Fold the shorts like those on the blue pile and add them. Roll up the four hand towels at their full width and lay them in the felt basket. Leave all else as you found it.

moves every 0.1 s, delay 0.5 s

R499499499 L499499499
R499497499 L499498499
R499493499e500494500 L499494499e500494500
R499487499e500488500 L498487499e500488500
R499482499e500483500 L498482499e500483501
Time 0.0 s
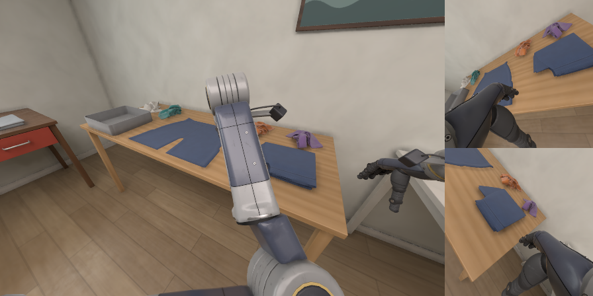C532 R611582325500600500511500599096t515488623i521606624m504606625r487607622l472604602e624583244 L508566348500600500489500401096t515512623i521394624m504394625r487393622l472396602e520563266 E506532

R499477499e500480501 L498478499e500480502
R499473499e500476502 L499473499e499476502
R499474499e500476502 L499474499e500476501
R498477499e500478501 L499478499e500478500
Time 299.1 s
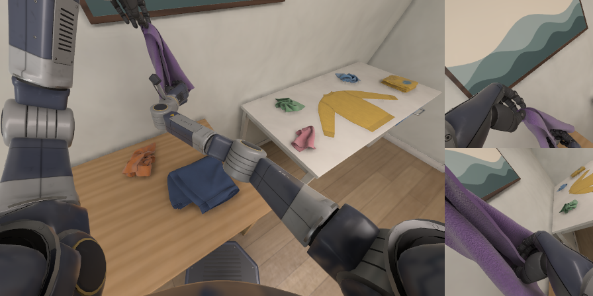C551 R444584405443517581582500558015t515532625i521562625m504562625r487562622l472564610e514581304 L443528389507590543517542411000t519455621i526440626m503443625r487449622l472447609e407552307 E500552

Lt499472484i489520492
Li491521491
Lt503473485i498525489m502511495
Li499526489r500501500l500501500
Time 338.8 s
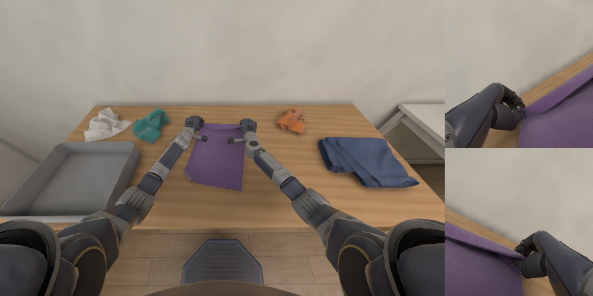C551 R528648407491574567511434574000t516548620i523559626m504556625r487556622l472557610e569618285 L469649413523576561494564423001t518456622i522438627m503442626r487445622l472444609e431618288 E500552

R516495499t498492500i500503500m500502500r500503500l500504500 L489491500499500500500i500496500m500497500r500497500l500496500
R511491500496499500500t498486499i500509500m500509500r500509500l500509500 L494487501496501500500t500508500i500491500m500491500r500491500l500491500
R504486500492499500500t498486499 L498487500493503501500
R500483500489499500500t499489499 L500486499491503502500
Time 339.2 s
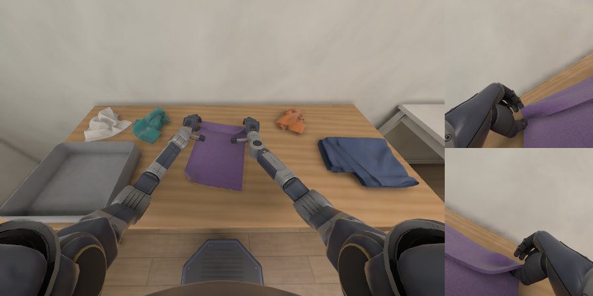C551 R533648407491574567511434574021t516528625i521564625m504565626r487564622l473565609e570619284 L465648413523576561494564423021t514473625i521437625m504436625r487436621l472435609e428616288 E500552

R499482500487498500500t500501501 L500486499489503503500
R500482500487498501500t501506501 L501485499488503503500
R500482499487498501500t501507501 L499485499488503503500
R500486499490498500500 L499489498491502502500
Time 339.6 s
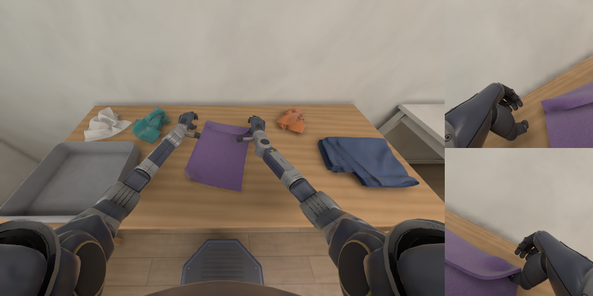C551 R539646407490575565511436576036t515519624i521570626m504570625r487571622l473573609e576617283 L461644413523577559493562422033t515477624i521430625m504430625r487429622l472427609e419611290 E500552

R500493498495499500500t500502500 L498494499
hold
R499499499
hold
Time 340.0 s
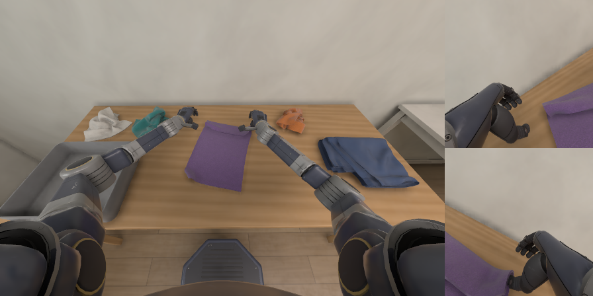C551 R539639407489585551509450586049t514512624i521577626m504577625r487577622l473579609e585605292 L461638413522586546488549414045t515483624i521424625m504423625r487422622l472421609e407588301 E500552

hold
hold
L501499497
hold
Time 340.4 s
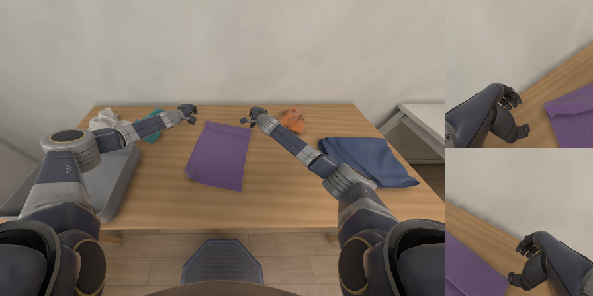C551 R539636407488590542508458591046t515516624i521577626m504577625r487577622l473579609e588598295 L460635413521590538485542410045t515483624i521424625m504423625r487422622l472421609e407573307 E500552

L501500498
L501500498
hold
hold
L500499498 B500501499
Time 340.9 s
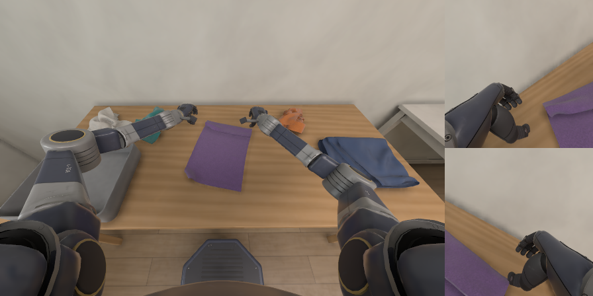C551 R539636407488590542508458591045t515516624i521577626m504577625r487577622l473579609e588598296 L461635412521590538485542410045t515483624i521424625m504423625r487422622l472421609e407573307 E500552

L500499497 B501502498
R499499498500499500500 L499499496 B502503496
R498499498 L498500495500499500500 B502505495
R498499498500498500500 L498500494 B503507493
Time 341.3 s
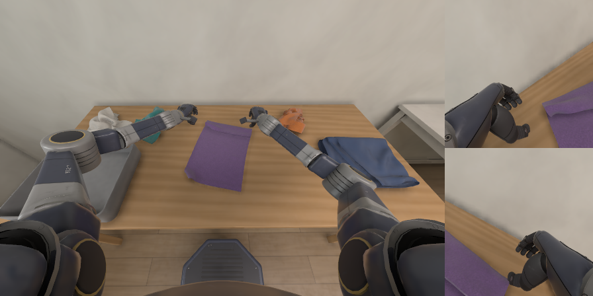C551 R539636407488590542508458591045t515516624i521577626m504577625r487577622l473579609e588598296 L461636412521590538485542410045t515483624i521424625m504423625r487422622l472421609e407573306 E500552

R497499498 L497499493500498500500 B503508492
R497499498500498500500e501496502 L497499492 B504508491
R497499497500498500500e501496502 L498500491500498500500 B504509490
R498499497500498500500e501497501 L497499492500497500500 B505511489
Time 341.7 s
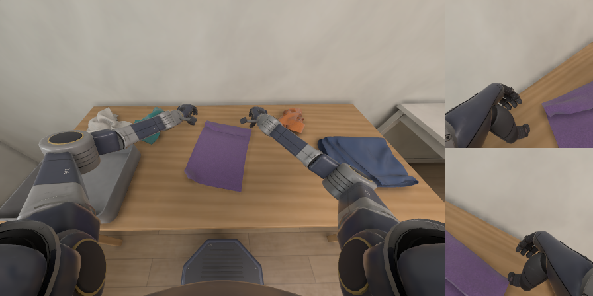C551 R539636407488590542507458591045t515516624i521577626m504577625r487577622l473579609e588598296 L460635411521590538485542410045t515483624i521424625m504423625r487422622l472421609e406574306 E500552

R497500497500498500500e501498501 L497500490 B505512488
R496499497500498500500e501497501 L495500490500498499500 B506513487
R496499497500497500500 L496500489500497499500 B506513486
R497499497500497500500 L497499489500497500500 B506514485
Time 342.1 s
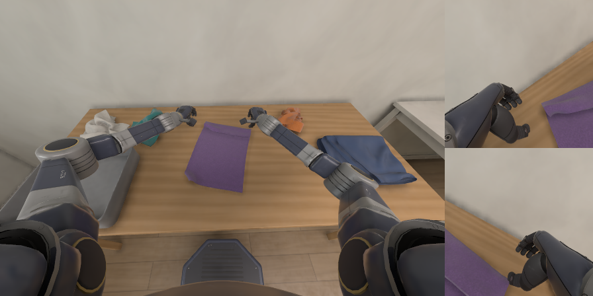C551 R538635406487590542504458591045t515516624i521577626m504577625r487577622l473579609e589598296 L459635409520590539488542410045t515484624i521424625m504423625r487422622l472421609e404577303 E500552

R497500497500497500500 L498499489500497501500 B506514485
R496499496501497500500 L497499488500497500500 B507515484
R496499496500497500500 L497500488500497500500 B507515484
R496500497500497500500 L496500488500497500500 B507515484
